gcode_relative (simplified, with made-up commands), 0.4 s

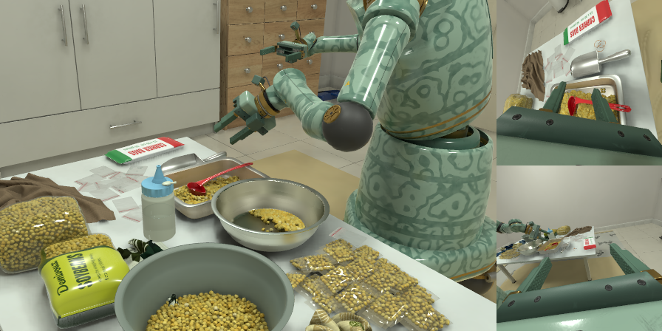R 470 -428 243, 59 80 -7, 81 -59 2, 110. L 559 159 144, 75 -13 -65, -64 -39 -66, 49. Camera 393 1298 559, 9 -91 -40, -99 -11 3

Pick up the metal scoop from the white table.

T2 G91 G1 X7.4 Y-24.3 Z-6.5 A11.4 B4.6 C-10.7 S44.0
